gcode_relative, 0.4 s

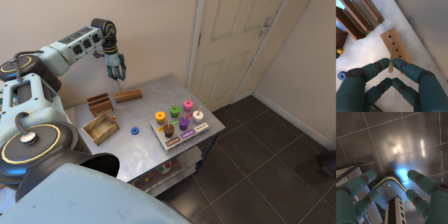R 478 -449 976, 0 -1 -100, -64 -77 1, 48, tips 19 -32 131, 19 32 132, -19 32 131, -19 -32 131. L 439 586 1010, 0 1 -100, 89 45 1, 2, tips 19 8 131, 19 -10 132, -19 -6 130, -19 6 130. Base. Head 36 50. Camera 116 46 1421, 52 38 -77, 59 -81 0

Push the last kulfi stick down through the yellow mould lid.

T1 G91 G1 X0.0 Y0.0 Z0.0 A0.0 B0.0 C0.0 S48.4
T2 G91 G1 X-7.3 Y-83.4 Z25.3 A-0.6 B-0.1 C0.0 S0.0
